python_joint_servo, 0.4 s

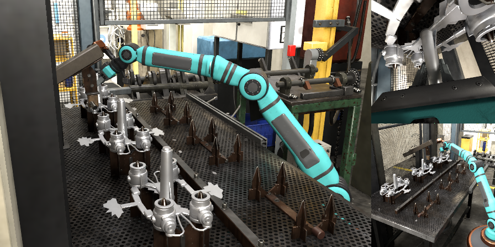R joints -11 34 50 0 49 0, 1116 209 1063, 73 14 -67, -19 98 0, 30. Camera 33 1710 1480, 37 -87 -31, -92 -40 1
arm.servo_j([-0.196, 0.587, 0.864, -0.003, 0.852, 0.006])
arm.gripper.move(0.030)

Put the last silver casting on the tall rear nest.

arm.servo_j([-0.196, 0.588, 0.864, -0.005, 0.852, 0.006])
arm.gripper.move(0.071)
